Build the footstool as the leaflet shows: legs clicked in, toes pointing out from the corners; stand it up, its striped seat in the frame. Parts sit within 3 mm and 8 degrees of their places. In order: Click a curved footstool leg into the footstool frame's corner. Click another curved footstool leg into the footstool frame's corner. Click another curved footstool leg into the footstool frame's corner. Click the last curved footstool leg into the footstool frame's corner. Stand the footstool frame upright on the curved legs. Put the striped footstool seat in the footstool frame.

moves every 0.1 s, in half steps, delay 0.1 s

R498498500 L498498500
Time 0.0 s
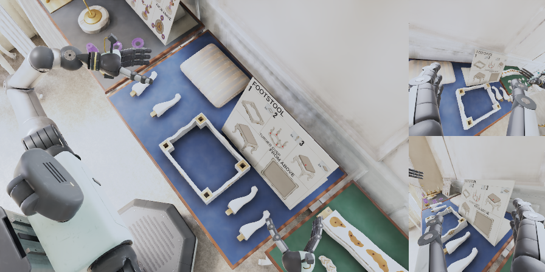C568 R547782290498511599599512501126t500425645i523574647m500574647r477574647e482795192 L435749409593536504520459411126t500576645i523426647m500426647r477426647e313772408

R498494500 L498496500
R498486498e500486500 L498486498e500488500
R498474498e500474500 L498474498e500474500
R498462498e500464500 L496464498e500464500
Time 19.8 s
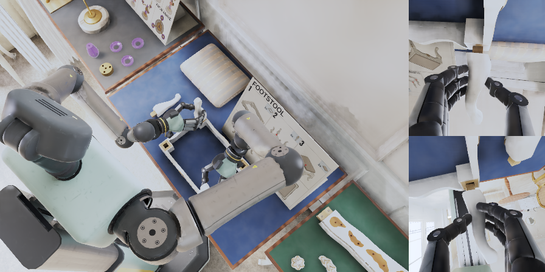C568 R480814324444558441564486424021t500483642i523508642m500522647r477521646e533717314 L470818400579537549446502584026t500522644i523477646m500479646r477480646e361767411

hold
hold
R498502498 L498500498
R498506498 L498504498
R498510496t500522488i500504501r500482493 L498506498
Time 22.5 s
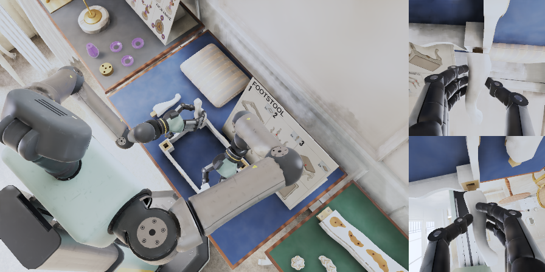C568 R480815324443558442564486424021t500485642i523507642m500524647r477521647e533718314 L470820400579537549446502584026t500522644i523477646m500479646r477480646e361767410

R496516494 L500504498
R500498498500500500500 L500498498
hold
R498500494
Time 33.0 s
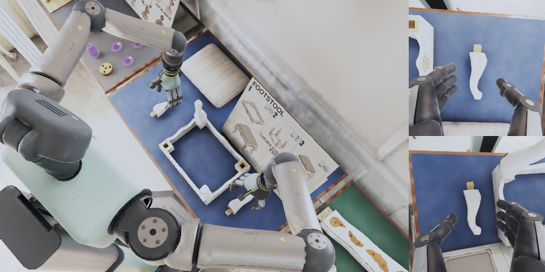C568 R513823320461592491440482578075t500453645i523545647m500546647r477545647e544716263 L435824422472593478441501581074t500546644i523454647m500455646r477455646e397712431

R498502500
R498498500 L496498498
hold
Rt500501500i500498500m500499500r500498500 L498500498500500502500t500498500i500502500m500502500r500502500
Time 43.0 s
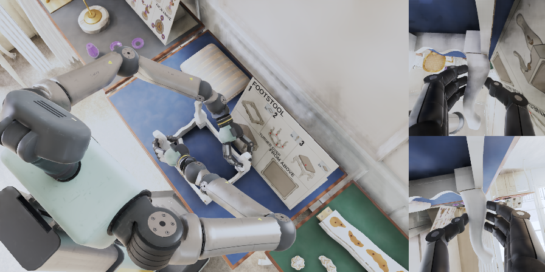C568 R436820371439545565424491436026t500478644i523523646m500522646r477518645e531753279 L513822352541547421587505548026t500522644i523476646m500478646r477479646e417744412

R500526498
R500522498e498502510 L498522502502498502500
R500510498 L496510502
R498500498 L496502500
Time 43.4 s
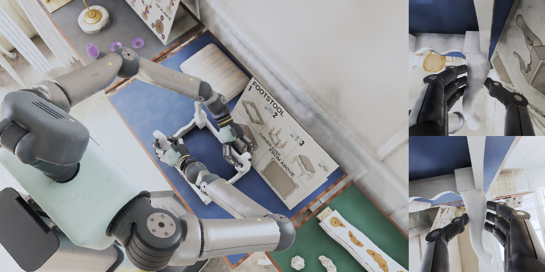C568 R436821371439545566424491436026t500479644i523524646m500522646r477518645e531753280 L513823352541546421587505548026t500521644i523475646m500477646r477478646e417744411

R498498498 L496498500
R498496498 L496494500
hold
R498496498
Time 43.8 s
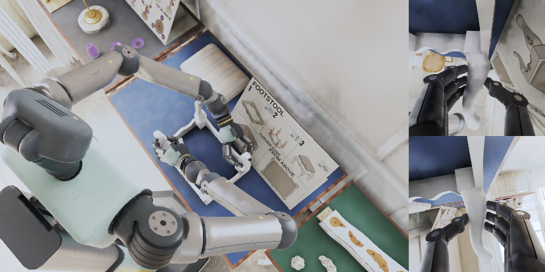C568 R436820371440546565424490436026t500479644i523524646m500522647r477518645e532752280 L513822352541547422587505549026t500521644i523476646m500477646r477478646e416744413

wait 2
Rt500525489i500485496m500484495r500489496 L496498500t500475489i500516496m500514496r500513496
R498498500t500511496i500494498m500493498r500495498 Lt500489496i500507498m500506498r500506498
R498500500t500499500i500501500m500501500r500501500 L498500500t500501500i500500501m500500501r500499500
Li500499500m500499500
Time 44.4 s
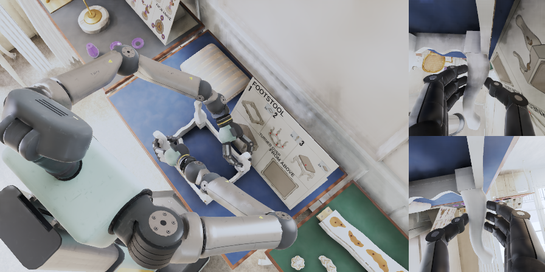C568 R436820371440546565424491436027t500478644i523524646m500523647r477518645e532752280 L513822352541547422587505549027t500522644i523475647m500477646r477478646e416744413

R500500498 Lr500499500
R502500496t500500499i500501500m500501500r500501500 L496498504t500500499i500499500m500499500
R506494490t500498500i500502500m500502500r500502500 L492494510t500502500i500498500m500498500r500498500
R515486483502498498500t500493500i500506500m500506500r500508500 L487486519t500507500i500494500m500494500r500494500
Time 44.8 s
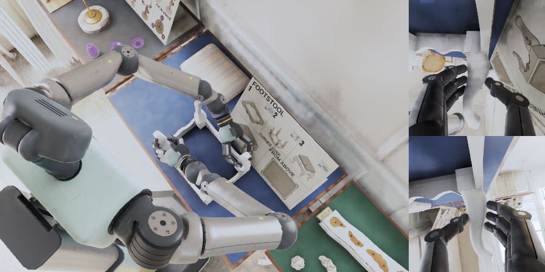C568 R436820370440546565424490436030t500477644i523526646m500525647r477520646e532752279 L512822353541547422587505549031t500524644i523473647m500475647r477476646e416744413

R527474469504494496500t500489501i500509500m500509499r500514500 L480472539502502498500t500511501i500491500m500491500r500489500
R540460458508488494500t500487501i500511500m500511500r500515501 L473456557506504498500t500514501i500489500m500489500r500486500
R552438458514478491500t500486501i500512500m500511500r500514501 L473432565510508496500t500514501i500489499m500489500r500485499
R558420465521468487500i500508500m500508500e536412456 L479412565514512495500i500494500r500492500
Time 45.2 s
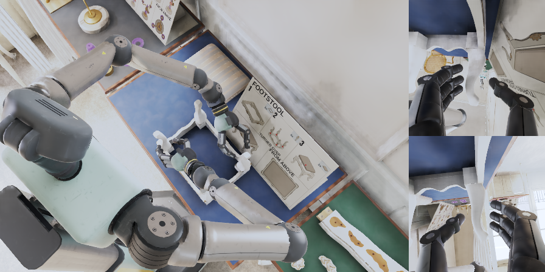C568 R444813363437545563428496431050t500466644i523535646m500534647r477534646e536745272 L508815363540549423588503547050t500534645i523464647m500466647r477464647e411738419

R563410469523464485500i500504500e530406455 L479402567514514495500r500498500
R567410471523466487500e520412453 L471404565512512495500
R573412471523468489500 L455410566508508492500
R577416469522470491500 L437422563504508492500
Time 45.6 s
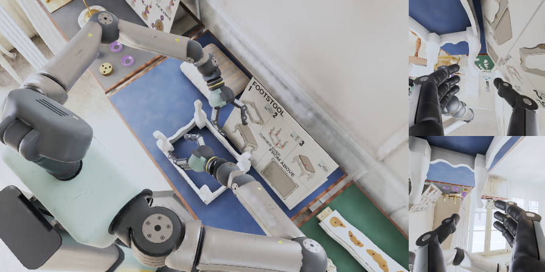C568 R459794356427542554448516416063t500459645i523541646m500540647r477540647e542726260 L503795378536555425591494540064t500541645i523460647m500460647r477459646e405721427

R588422468522472493500 L415442560500506492500
R596434466520476495500 L399464554496502490500
R606454463518482499500 L390492543490498490500
R610476461516488505500 L386512533486496491500
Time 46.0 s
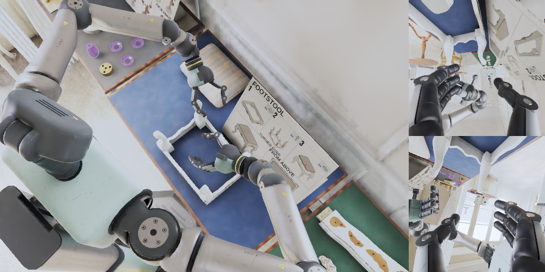C568 R479779349420538546465532412064t500458645i523541646m500540647r477540647e541713246 L484784390539552424592488538064t500542645i523460647m500460647r477459646e386711434

R612506459512496511500 L387530523482494491500e398520501
R612532459509502514500 L389544515482494491500
R602558463505510520500 L392552507480492493500
R590576466499516524500 L394558501478490493500
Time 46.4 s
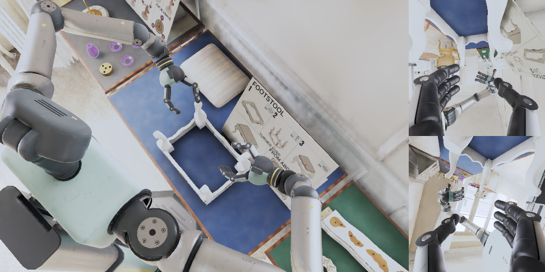C568 R504781341417527548462537415064t500458645i523541646m500540647r477540647e539713240 L460791394545540420589487544064t500542645i523460647m500460647r477459646e362715435

R575588469495520526500 L398562497478490493500
R561590477495522526500 L404564494478490493500
R547590482493524526500 L414564488478490493500
R535584488491526526500 L425562485478490493500
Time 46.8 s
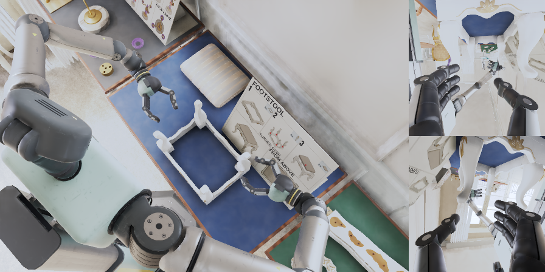C568 R520800335421513560444524421064t500458645i523541646m500540647r477540647e539725243 L438804394554524419584491553064t500542645i523460647m500460647r477459646e346724431

R522578497489528526500 L437558479476490493500
R508572508489530530500 L447558468472486493500
R495554518489528526500 L466548460474486495500
R487528519493518514500 L489526467484492497500
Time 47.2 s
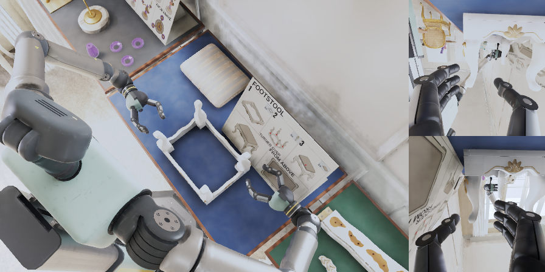C568 R524816336432503574427505432064t500458645i523541646m500540647r477540647e532744244 L426817388562506422579498562064t500542645i523460647m500460647r477459646e340737425

R487508517 L505506480
R494500510 L506498492
hold
R498498500
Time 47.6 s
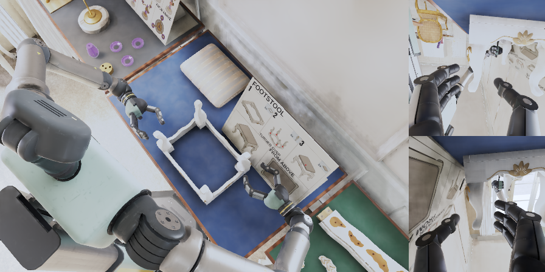C568 R522819339436502577423501436064t500458645i523541646m500540647r477540647e529748243 L426819384564502423577500564064t500542645i523460647m500460647r477459646e339742422

hold
hold
R494500504t500501500i500499500m500499500r500499500 L504500494t500499500i500501500m500501500r500501500
R487500511t500505500i500495500m500495500r500495500 L511504486t500495500i500504499m500505500r500505500
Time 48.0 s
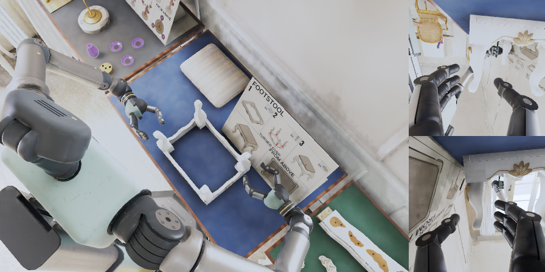C568 R522818339436502577423501436064t500458645i523541646m500540647r477540647e529748243 L426819384564502423577500564064t500542645i523460647m500460647r477459646e339742422

R479502523 L519506475i500505499
R473502531498500500500t500505500i500495500m500495500r500495500 L526506465t500495500i500505500m500505500r500505500
R469502533t500505500i500495500m500495500r500495500 L528504461t500495500i500505500m500505500r500505500
R471500533t500505500i500495500 L526504463502500500500t500495500i500505500m500504500r500505500
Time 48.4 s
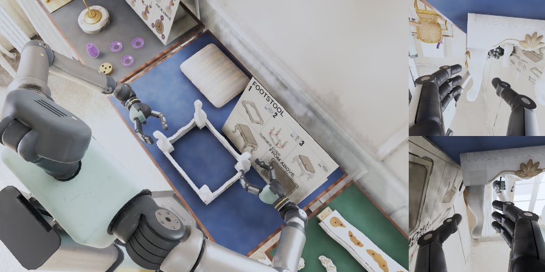C568 R518819344436502577423500436056t500462645i523536646m500536647r477536647e529749245 L430820379564502423577500564056t500538645i523464646m500464647r477463647e341745422

R477500525t500507499i500497500m500497500r500496500 L519502473t500493499m500504500
R485500515t500501500i500499500m500499500r500499500 L513500483t500499500i500501500m500501500r500501500
R490500506t500504500i500498500m500498500r500498500 L506498490t500496500i500502500m500502500r500502500
Rt500499500i500499500m500499500r500499500 Lt500501500i500501500m500501500r500501500
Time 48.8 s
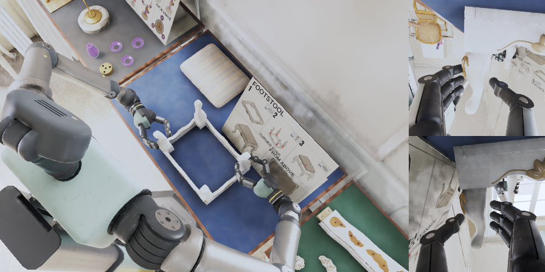C568 R513820350436502577423500436047t500467645i523533646m500532647r477532647e529751247 L435821373563502423577500564047t500533645i523468646m500468647r477468647e344747421

Lm500501500
R500498500 Lm500499500
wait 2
Rt500503500i500497500m500496500r500496500 Lt500497500i500503500m500504500r500503500
Rt500507500i500493500m500493500r500493500 Lt500493500i500507500m500508500r500507500
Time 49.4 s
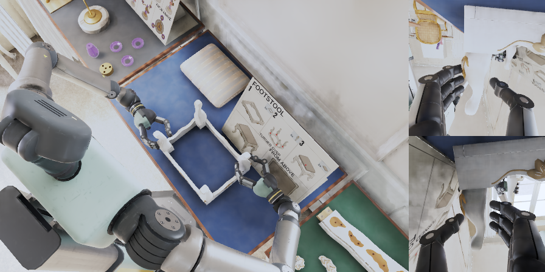C568 R513820350436502577423500436047t500467645i523532647m500532647r477531647e529751247 L435821373564502423577500564047t500533645i523469646m500468647r477468647e344747421

R498498498t500510500i500490500m500490500r500490500 Lt500490500i500510500m500511500r500510500
Rt500512500i500489500m500489500r500489500 Lt500488500i500499500m500512500r500512500
Rt500511500i500489500m500490500r500494500 Li500501500m500503500r500507500
Rt500499500i500499500m500495500r500498500 Lt500495498i500504499m500502499r500501499
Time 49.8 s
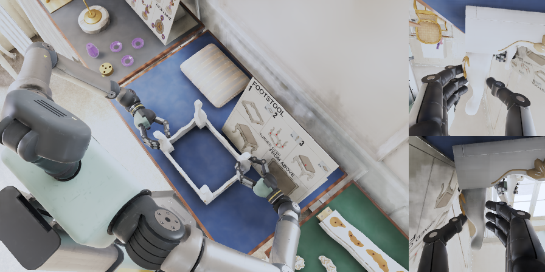C568 R513819350436502577423500436030t500475645i523523647m500523647r477522647e529751247 L435821373563502423577500563030t500525645i523472647m500477647r477477647e344747421

Rt500506498i500497499m500497499r500496499 Lt500487494i500512497m500508496r500504497
Rt500518492i500490496m500491496r500489496 Lt500477488i500518495m500516494r500510495
Rt500530486i500484494m500485494r500483494 Lt500475488i500519495m500517494r500511496
Rt500532484i500482493m500483493r500482493 Lt500473487i500522494m500520494r500513496
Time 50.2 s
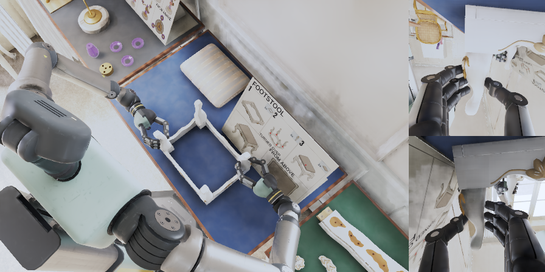C568 R513819350436502577423500436026t500476645i523522647m500520647r477521647e529751247 L435821373563502423577500563025t500521643i523472647m500478646r477482645e344747421

R500494500t500531485i500483494 L498494500
R500486498 L498486500
R500474500498500504500i500483494 L498470500498500500500r500511497
R498464500496500508500e508478490 L498452498496500504500
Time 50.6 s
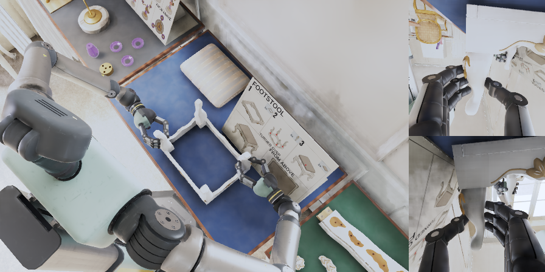C568 R513818350436503577423500436024t500477644i523521646m500519646r477520647e530750246 L436819373564503423577501564024t500521643i523474647m500479646r477483645e343746421

R498464498491502514500e508480492 L498440500489502512500
R500474500485502521500e504490494 L500434502483502519500
R500488500479500527500e498500496 L504434502479500525500
R500494498475500531500 L506436504477500527500
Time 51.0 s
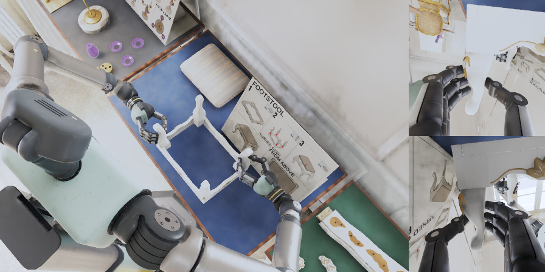C568 R513812350436502577424485437024t500477644i523521646m500519646r477520647e531746244 L436806374563502422576516562024t500521643i523474647m500479647r477483645e338740423

R496502496473500533500 L508440508475500529500
R494506494473500533500 L510442510475502533500
R492508494475502533500 L512448511473502533500
R490512492472502535500 L513450513473500533500
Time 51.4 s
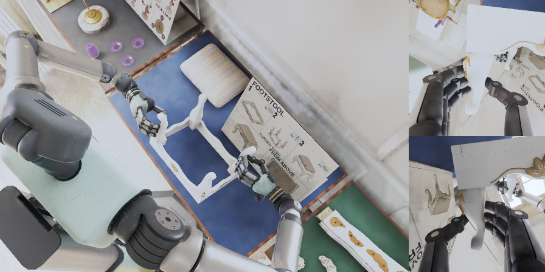C568 R512813349435502576431455443024t500477644i523521646m500519646r477520647e530747244 L439794376562503422569545557024t500521644i523474647m500479647r477483645e334734423

R489516487470500537500 L515456513473500533500e504488506
R487518485470500539500 L519460517470502535500
R483522483468500539500 L521468519468502537500
R481524483466500539500 L521474521468500537500
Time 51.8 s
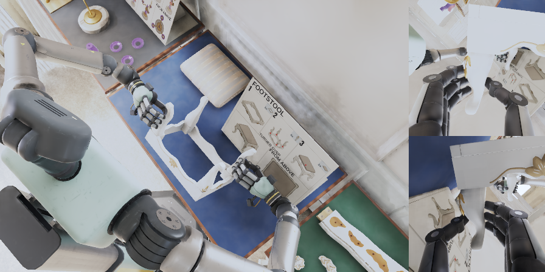C568 R510817347435500576448427456024t500477644i523521646m500519646r477520647e528751243 L443785379562502421553573543024t500521644i523475647m500479647r477483645e333731424

R479522481468502539500 L523476521468500537500
R477516479470502537500 L523476519470502535500
R475508477470500537500 L523474519473502533500
R477500479470500535500 L523474521473500531500i500518495m500517494r500511496
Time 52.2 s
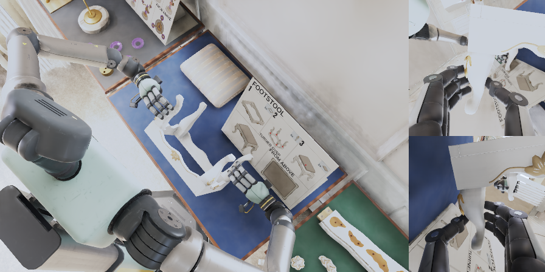C568 R505822344435500576471408475024t500477644i523520646m500519646r477521647e525754241 L449781384561501421530592524024t500521644i523475647m500480647r477483645e336732424

R475498477470500535500 L523476521473500533500
R475496477470500535500 L523480519473502533500
R473498475470500537500 L525486523471500533500
R469500473468500539500 L527496523468500535500
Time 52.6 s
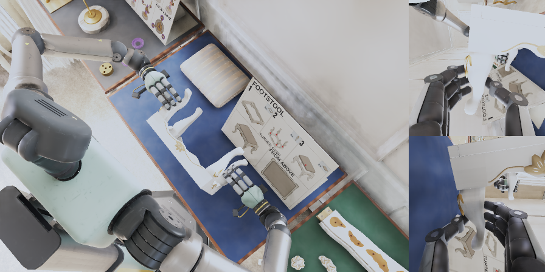C568 R500821339435499576496400495024t500477644i523520646m500519646r477521647e523754237 L454777389561500421505600504024t500521644i523476647m500480647r477483645e339734425

R467502473468500539500 L527506523468500537500
R467504471466500541500 L527514523468500539500
R467506471464500542500 L525524523466500541500
R465506470464500544500 L525534523464500540500
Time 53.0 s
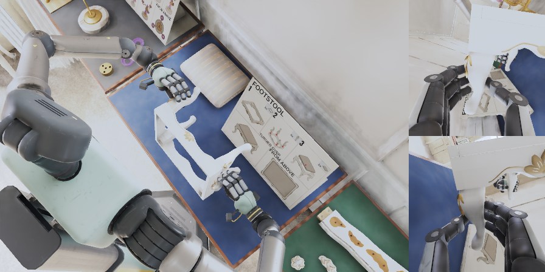C568 R493822334435498576525405519024t500477644i523520646m500519646r477521647e520754232 L461779394561499421476595480024t500521644i523476647m500480647r477483645e345738426

R467504471466500543500 L525540521466500541500
R467500473466500543500 L523540519466500541500
R469492475466500543500e491492480 L519540517466500541500
R471488477466500543500 L515542515466500539500
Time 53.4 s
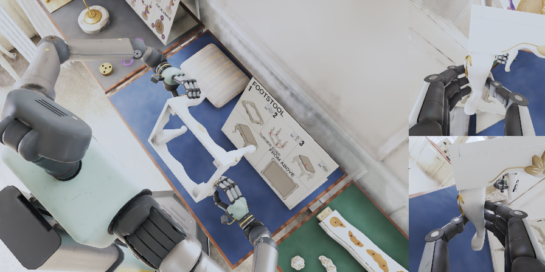C568 R486823328436497577552425541024t500477644i523520646m500519646r477521647e516755227 L466789398562498421449575458024t500521644i523476647m500480647r477483645e354745425

R473486477466500543500 L513548513466500539500
R477488481466500541500 L510552508468500539500
R479492483466500541500 L508556506468500539500
R483494485470500539500 L506560504468500537500
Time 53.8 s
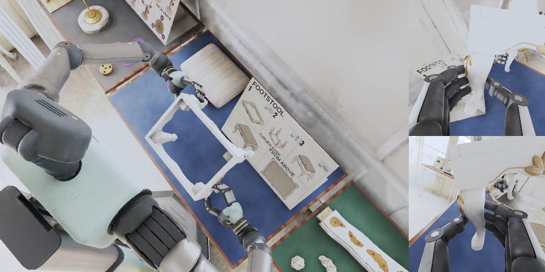C568 R481821324436497577570456556024t500477644i523520646m500519646r477521647e514753222 L470800401562498422430544443024t500521644i523475647m500480647r477483645e363751423

R485498487472500537500 L504564502470500535500
R486500489472500535500 L502566500473500533500
R490506494475500529500 L498562498477500527500i500518493e553522480
R492516496481500521500 L498556496483500519500e549520480
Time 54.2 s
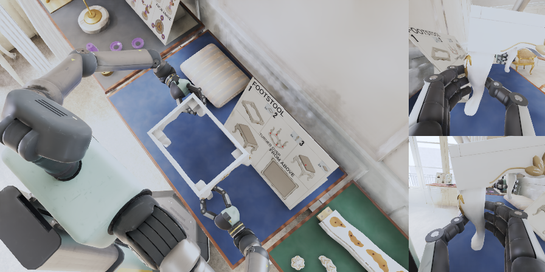C568 R479821322437497577577488562024t500477644i523520646m500519646r477521647e511753219 L471815402563497422423512437024t500521644i523475647m500480647r477483645e375756420

R494520498489500516500 L498548496489500514500e545520480
R496520498494500508500 L498532496e535514484
R498518500 L498520496498500500500e525510487
R498514500 L498512498
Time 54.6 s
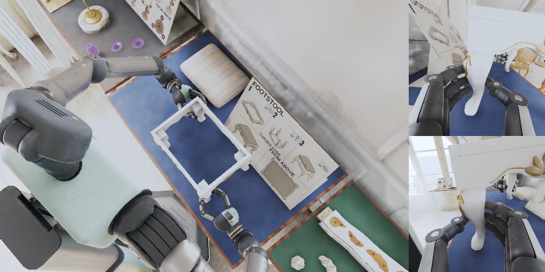C568 R478826321437497578578500563024t500477644i523520646m500519646r477521647e509756221 L471825402563498423423501437024t500521644i523475647m500480647r477483645e384760416

R498512500 L496510498
R496510500 L498510496
R498510500 L498506496
L498502496
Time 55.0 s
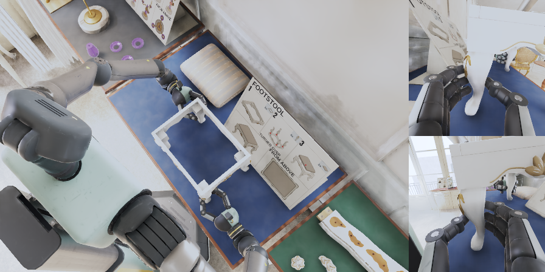C568 R478827321437496577578500563024t500477644i523520646m500519646r477520647e509758223 L470828402563497423423501437024t500521644i523475647m500480647r477483645e387761414

R496508498
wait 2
R496510496t500516494i500492498m500491497r500490497 L498500494500500500500t500486495i500510497m500509497r500505498
R496512496t500499500i500499500m500499500r500499500 Lt500499500i500501500m500501500r500501500
Ri500501500m500501500r500501500 L498500494t500501500i500499500m500499500r500499500
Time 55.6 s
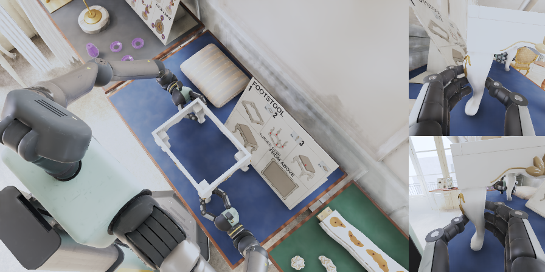C568 R478828321437496578578500563024t500478644i523521646m500520646r477520646e509758223 L470828402563498423423500437024t500521644i523474647m500479647r477483645e388762414

L498500496
R496502498t500499500i500501500m500501500r500502500 Lt500501500i500500499r500499500
R498500496t500498500i500501500m500501500r500502500 L494498500i500500499m500499500r500499500
R506500490t500495500i500505500m500505500r500505500 L488498507t500505500i500496500m500495500r500495500
